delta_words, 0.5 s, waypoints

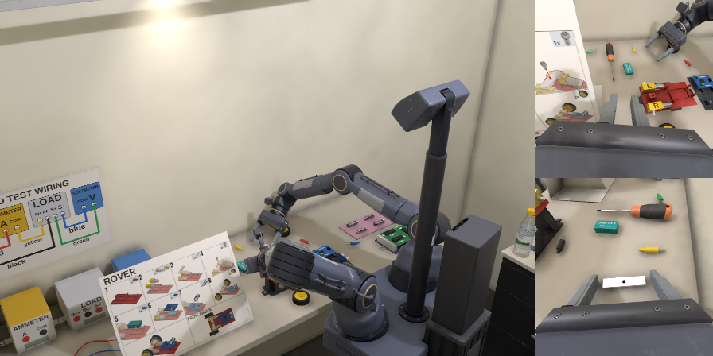R -40 1211 1744, -49 64 -60, -77 0 63, 88. L -51 1063 1404, -27 64 72, 94 -1 35, 23. Base. Camera 1232, -1 47 88, 100 1 0

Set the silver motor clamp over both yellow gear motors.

R up 9 close 25 L right 0
